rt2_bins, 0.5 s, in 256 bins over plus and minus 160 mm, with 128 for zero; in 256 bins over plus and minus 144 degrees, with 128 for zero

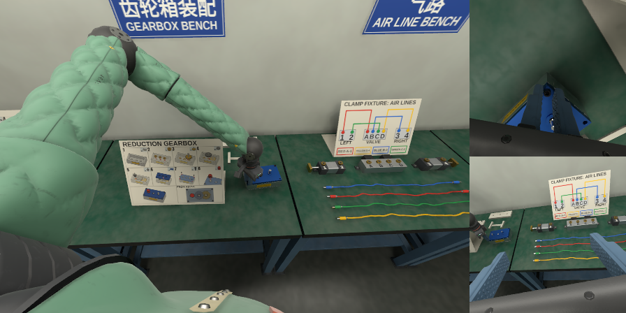R 421 -583 1372, 77 40 -50, 46 -89 1, 110. L 635 97 889, 0 0 -100, 58 82 0, 15. Base. Head 16 47. Camera 137 17 1596, 65 19 -73, 28 -96 0

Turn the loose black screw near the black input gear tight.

0 128 128 128 128 128 128 0 127 128 128 128 128 181 221 128 128 128 128 128
